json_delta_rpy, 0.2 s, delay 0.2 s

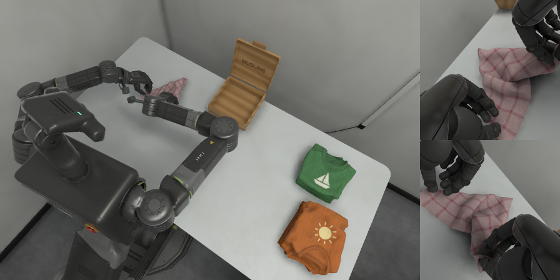R 484 50 45, 0 -1 -100, 98 19 0, 0, tips 17 44 122, 25 56 126, 3 56 125, -13 51 122, -27 53 109. L 523 187 41, -2 -3 -100, -86 51 0, 7, tips 14 -36 124, 21 -58 125, 4 -57 125, -13 -58 122, -28 -60 109. Base. Camera 26 -410 1072, 36 19 -91, 44 -90 -1

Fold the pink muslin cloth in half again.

{"left": {"position": {"x": 0.4, "y": -0.9, "z": -1.2}, "rotation": {"roll": -0.8, "pitch": 0.3, "yaw": -0.9}, "grip": 0.19, "thumb": {"thumb_x": -0.4, "thumb_y": 1.8, "thumb_z": -0.1}, "index": {"index_x": 0.1, "index_y": -2.6, "index_z": 0.0}, "middle": {"middle_x": 0.0, "middle_y": -2.8, "middle_z": 0.0}, "ring": {"ring_x": 0.0, "ring_y": -2.6, "ring_z": 0.0}, "little": {"little_x": 0.5, "little_y": -2.0, "little_z": 0.0}}}
